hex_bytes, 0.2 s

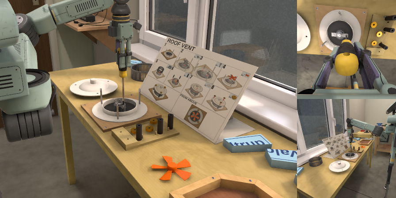R -98 336 1122, 0 100 0, 57 0 -82, 35. Base. Camera 568, 0 40 92, 100 -1 0

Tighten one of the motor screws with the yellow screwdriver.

7F880A8028008042C8C87800800800
